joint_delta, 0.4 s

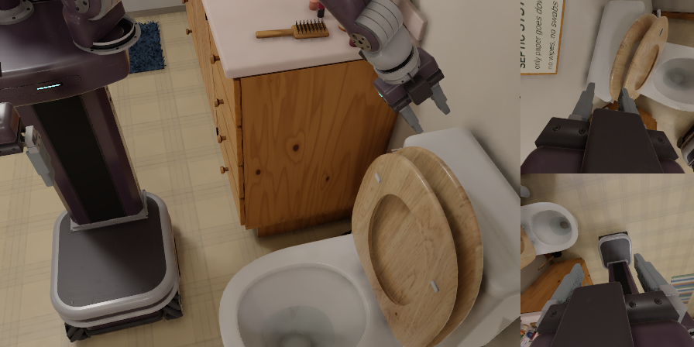R joints -33 21 17 88 0 54 33, 412 45 1089, 0 0 -100, 0 -100 0, 94. L joints 55 47 9 71 -33 22 -23, 387 730 1044, 16 57 -81, 12 -82 -56, 45. Torso joints 768. Camera 895 293 1604, -62 16 -77, 24 97 1

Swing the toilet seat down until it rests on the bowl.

R499500493501500506500500 L500496500496509506490500 T459
